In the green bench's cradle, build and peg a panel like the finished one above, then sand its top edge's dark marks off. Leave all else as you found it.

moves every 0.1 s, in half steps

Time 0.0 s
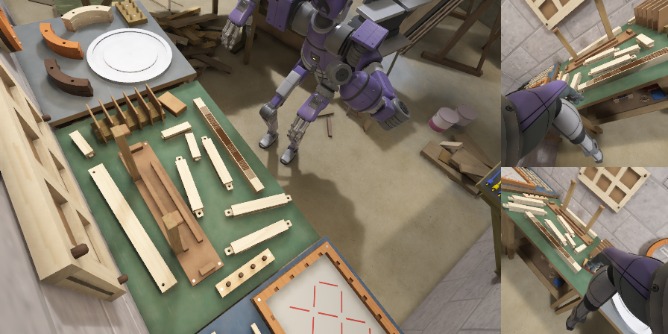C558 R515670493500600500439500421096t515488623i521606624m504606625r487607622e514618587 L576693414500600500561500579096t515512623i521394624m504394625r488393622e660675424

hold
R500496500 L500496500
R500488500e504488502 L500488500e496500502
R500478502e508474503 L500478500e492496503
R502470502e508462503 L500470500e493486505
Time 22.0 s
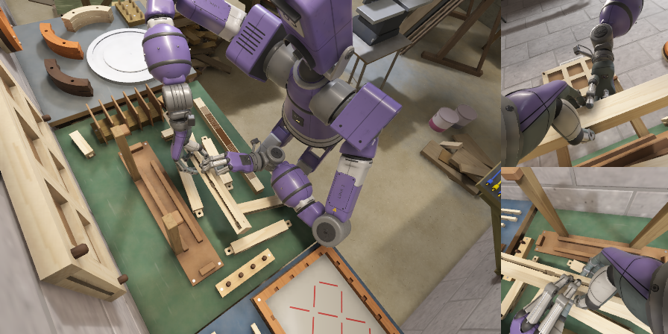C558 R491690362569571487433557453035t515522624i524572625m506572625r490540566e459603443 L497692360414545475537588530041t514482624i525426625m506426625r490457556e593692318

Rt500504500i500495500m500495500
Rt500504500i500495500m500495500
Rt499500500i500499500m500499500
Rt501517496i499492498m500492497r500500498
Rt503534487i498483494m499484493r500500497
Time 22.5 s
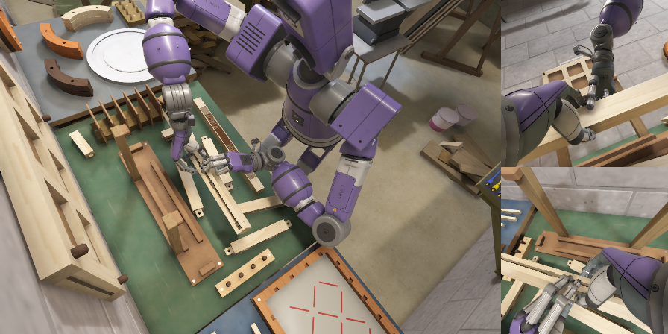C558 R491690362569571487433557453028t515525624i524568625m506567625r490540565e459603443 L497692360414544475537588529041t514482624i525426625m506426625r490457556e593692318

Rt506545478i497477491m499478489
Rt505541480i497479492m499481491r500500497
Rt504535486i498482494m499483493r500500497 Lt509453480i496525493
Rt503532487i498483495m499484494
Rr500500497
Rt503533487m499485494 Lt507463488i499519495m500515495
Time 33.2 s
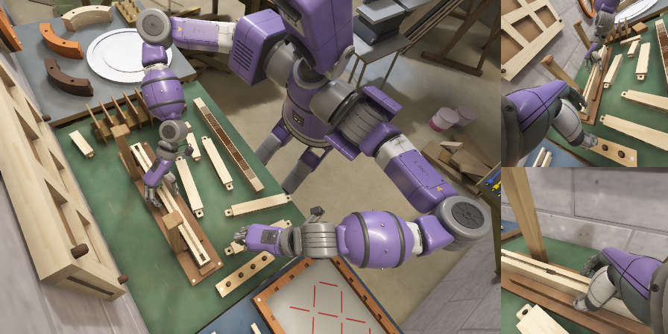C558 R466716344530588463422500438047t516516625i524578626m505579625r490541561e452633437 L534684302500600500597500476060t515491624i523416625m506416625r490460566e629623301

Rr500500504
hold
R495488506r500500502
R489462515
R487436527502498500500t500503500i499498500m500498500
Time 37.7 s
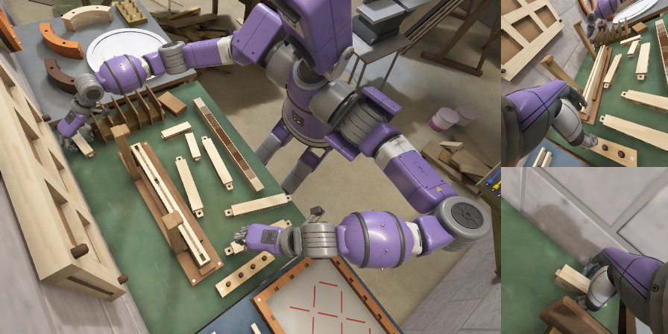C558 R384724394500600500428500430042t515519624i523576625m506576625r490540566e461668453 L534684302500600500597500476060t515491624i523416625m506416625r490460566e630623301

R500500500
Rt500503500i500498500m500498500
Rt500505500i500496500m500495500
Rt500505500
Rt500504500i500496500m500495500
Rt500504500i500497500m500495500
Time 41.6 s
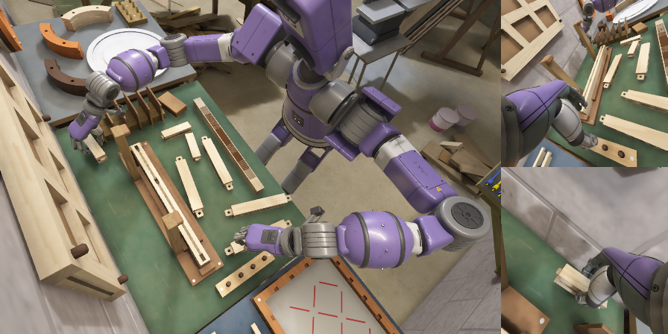C558 R402708382500600500428500431025t515527624i523567625m506566625r490542556e461666460 L534684302500600500597500475060t515491624i523416625m506416625r490460566e630623301

R500480500500500502500e504490498 L500482500e504512498
R498460500e509478495 L500464500e506512501
R498448498e509468491 L500452498498500502500e506500503
R500442498498500500500e507466491 L500442500e504492504
R500448500e509466493 L500448500e502486504
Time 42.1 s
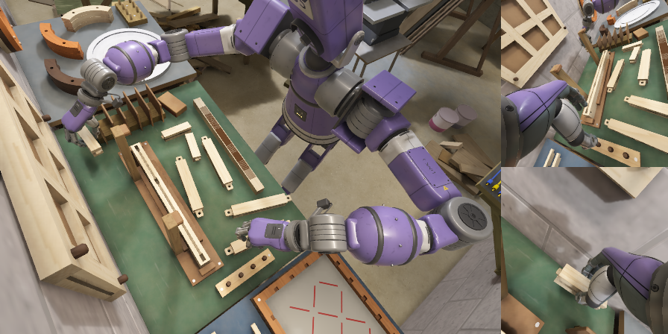C558 R401695381499600498428498431025t515527624i523567625m506566625r490542556e463659459 L534672302499600499597501475060t515491624i523416625m506416625r490460566e631624301

R498450502500500502500e509464491 L500452500e500478504
R500460500e511464491 L500460500e499476506
R500458500e511460491 L500458500e499476506
R500462500e511462489 L500460500e497480508
R502470500e513466485 L500468500e497486510
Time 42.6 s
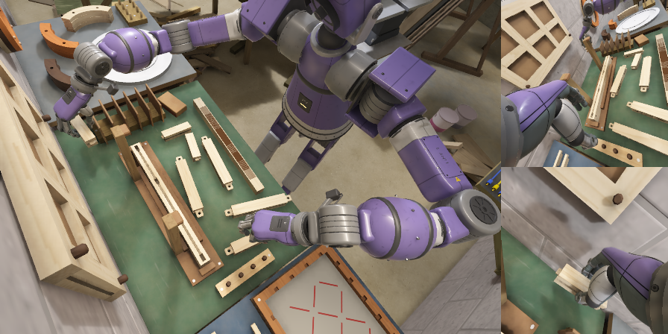C558 R401684382498600499428498431025t515527624i523567625m506566625r490542556e466649456 L534660302499600499597501475060t515491624i523416625m506416625r490460566e631618303

R504486502502500498500e520470484 L500484502e495492512
R502500502502500498500t499517495r500501500e515486485 L500500500502500498500e495506510
R502512500 Le492512501
R502510500
L500492500
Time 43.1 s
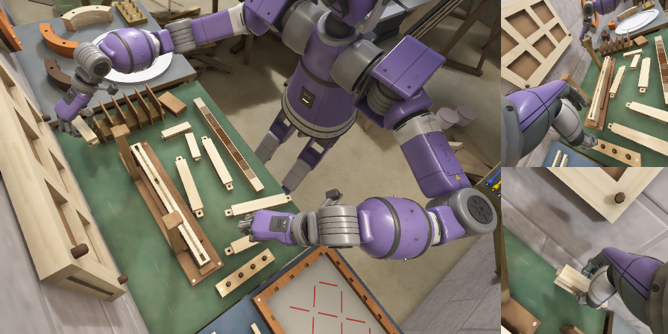C558 R402684382500600500428500430024t514527624i523567625m506566625r490543556e469647454 L534660302500600500597500475060t515491624i523416625m506416625r490460566e630619304

R498492500500500500500
R504498500
R529506509
R556514519502498498500
R582520524506492497500t502516495i499494498m500490496
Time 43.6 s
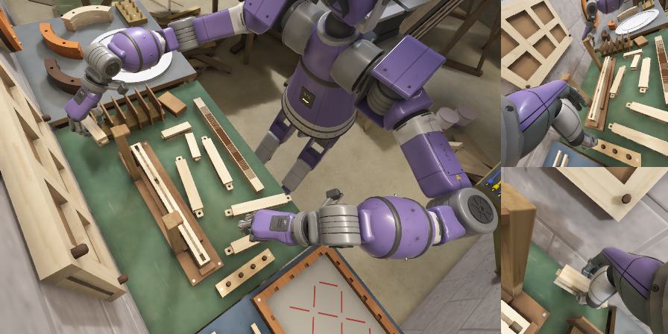C558 R410686385501600501429501430024t514527624i523566625m506566625r490543556e470648459 L534660302500600500597500475060t515491624i523416625m506416625r490460566e630619304

R598522523509490495500
R605524518507490495500
R609526512507490495500
R608526502
R609528494500500496500
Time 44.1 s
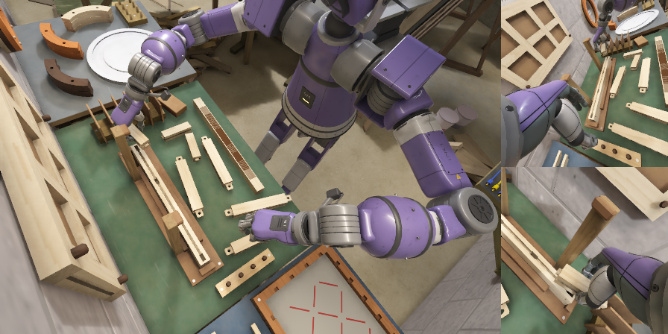C558 R439693388503600507434507425024t515527624i523566625m507566625r490543556e477651473 L534660302500600500597501475060t515491624i523416625m506416625r490460566e630618304

R608528488498504498500
R608528484498506500500
R607528478498506500500
R607530474496508502500
R605530470496512502500
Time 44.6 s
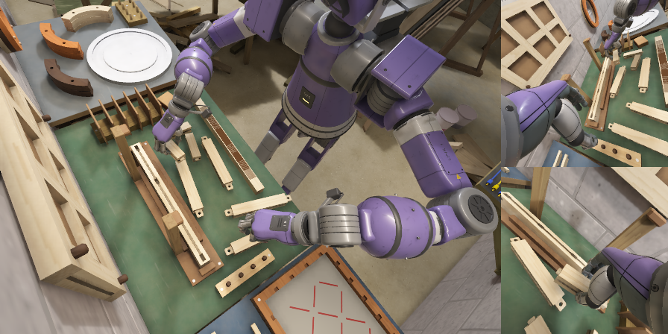C558 R468701383503600503429504429024t515527624i523566625m507566625r490543556e486661474 L534660302500600500597500475060t515491624i523416625m506416625r490460566e630618304

R604530466496512502500
R598530459496512504500
R597532455496514504500e561556447
R583534454498514502500e557546445
R562536458500512502500e549536450
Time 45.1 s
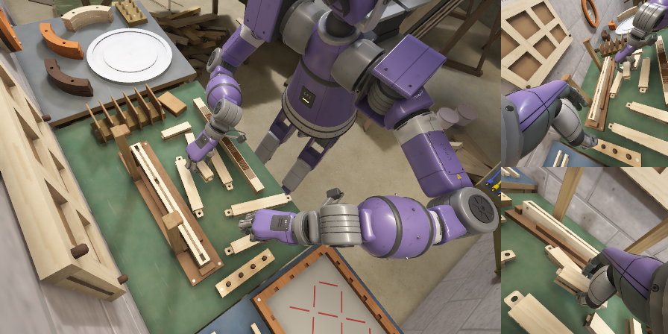C558 R492710371501600500421501439024t515527624i523566625m507566625r490543556e502676462 L534660302499600500597501475060t515491624i523416625m506416625r490460566e630618304

R541542468500508500500
R522542482500504500500
R507526493500502500500
hold
hold
hold
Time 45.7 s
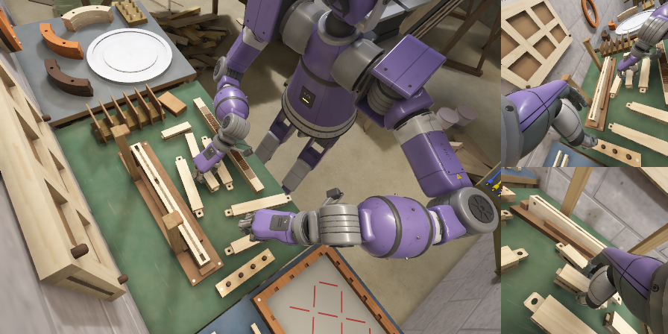C558 R497717368501600500419501441024t515527624i523566625m507566625r490543556e508680457 L534660302499600500597501475060t515491624i523416625m506416625r490460566e630618304

R498512500
R498524498502498498500
R498528496
R498524496502498498500
R500520500
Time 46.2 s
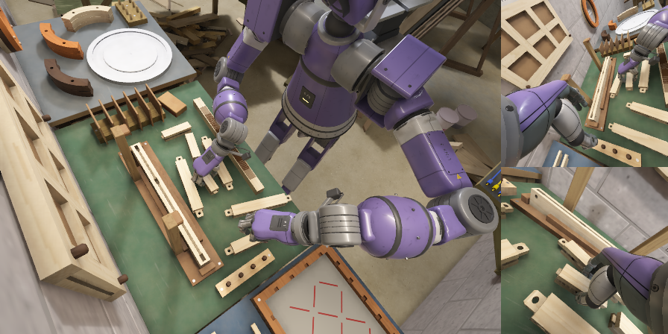C558 R496723367502600502420503440024t515527624i523566625m507566625r490543556e508680457 L534660302500600500597501475060t515491624i523416625m506416625r490460566e630618304

R500516500
R500508500
R500504500
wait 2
Rt500509499i500498500m500495499
Rt500500501i500500501m500499500
Rt500499500i500501500m500501500
Rt500499500i500502500m500502500
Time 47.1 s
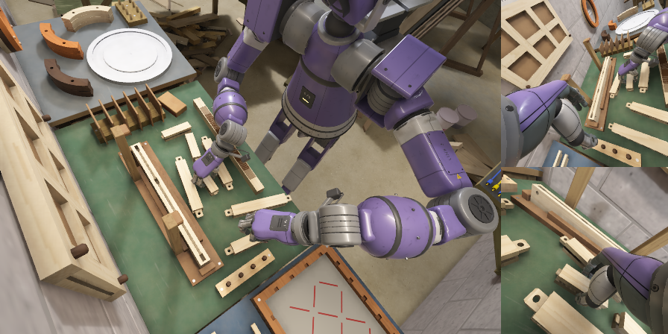C558 R496725367502600502420503440027t515525625i523567625m507566625r490543556e509680457 L534660302500600500597501475060t515491624i523416625m506416625r490460566e630618304

Rt500498499i500503499m500503500
Rt500498499i500503500m500503500
Rt500494499i500506500m500508500r500498504
Rt500495500m500509500r500499505
Ri501504501m499509501r500499505
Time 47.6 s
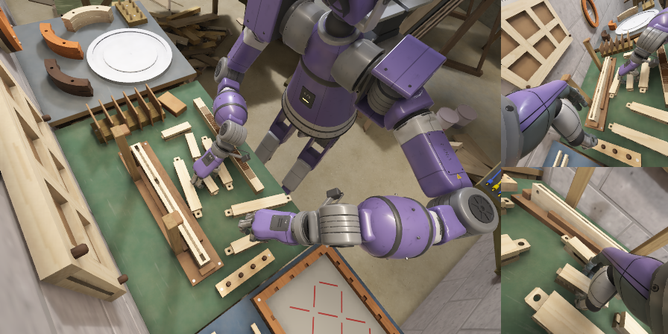C558 R496725367502600502420503440040t515520624i523574625m507574625r490542560e509680457 L534660302499600500597501475060t515491624i523416625m506416625r490460566e630618304

Rm499507501r500499505
R498486500r500499505
R498458500i500501500r500499504
R490438499500502502500t500499501i500502500m500499500e483494488
R476432498500508504500m501497500e477494484
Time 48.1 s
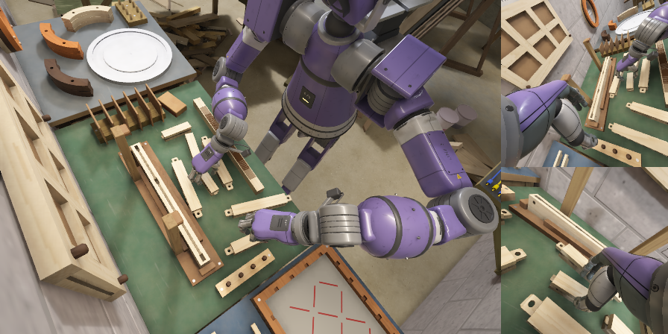C558 R495715367501600502419502441045t515518624i524576626m506579625r490540566e507680456 L534660302499600500597501475060t515491624i523416625m506416625r490460566e630618304

R455444490498516502500i500501500
R436466474496526500500
R439492470498528500500m500499500
R460520478500520502500
R479526490500510502500
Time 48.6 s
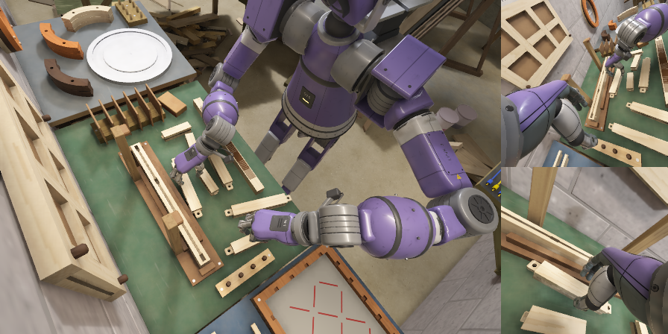C558 R482712361500600500409500458044t514518625i524576626m507576625r490540566e504680447 L534660302500600500597500475060t515491624i523416625m506416625r490460566e630618304

R494514497
hold
hold
hold
R481488514500496500500
R463480527498492500500
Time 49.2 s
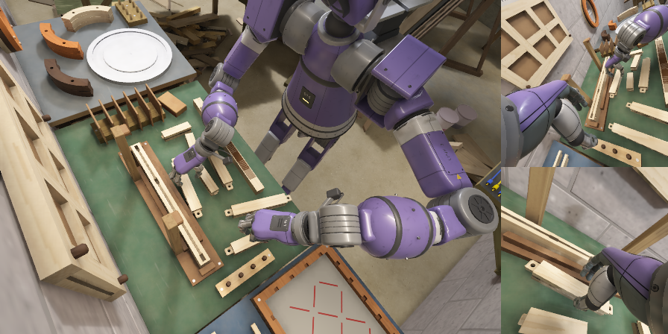C558 R480712362500600500410500457044t515518625i524576626m507576625r490540566e504679448 L534660302499600500597501475060t515491624i523416625m506416625r490460566e630618304

R469496527498492500500
R488518519
R497516508
R500506502502500500500
hold
